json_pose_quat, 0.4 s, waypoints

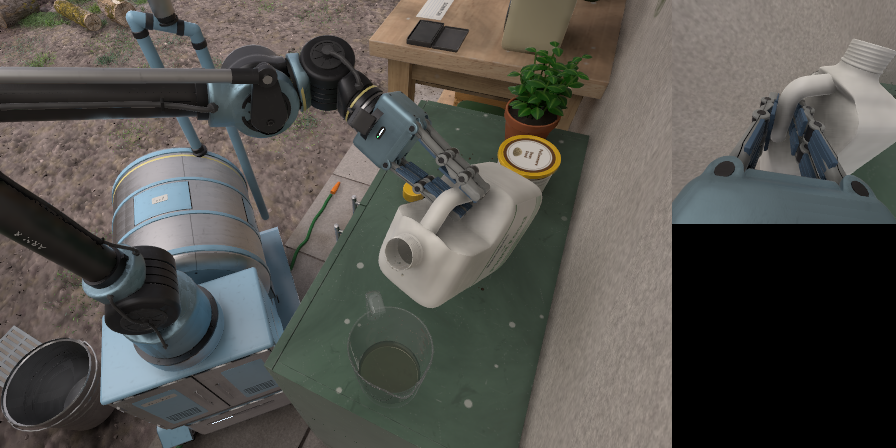R 469 538 297, 85 42 -31, -2 -57 -82, 23. Camera 761 313 712, -59 11 -80, 31 95 -9
{"arm": {"position": [0.469, 0.538, 0.297], "rotation": [0.403, -0.774, 0.234, -0.428], "gripper": 0.023}}

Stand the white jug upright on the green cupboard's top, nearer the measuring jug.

{"arm": {"position": [0.418, 0.565, 0.267], "rotation": [0.265, -0.795, 0.106, -0.535], "gripper": 0.000}}
